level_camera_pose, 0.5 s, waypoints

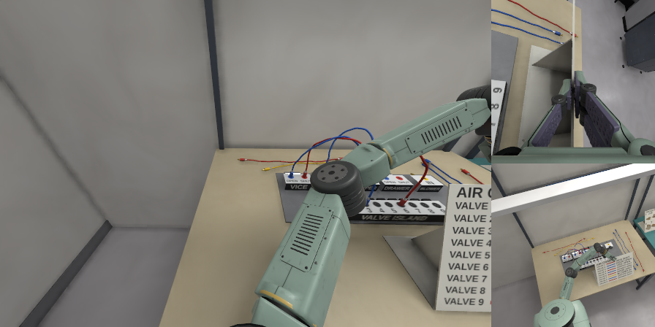R 661 263 271, 61 68 -40, -1 -49 -87, 3. Base. Camera 516, 0 57 82, 100 0 0
R665566318561568460499451413003 B500500500

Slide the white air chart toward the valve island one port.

R651559318561568460499451413000
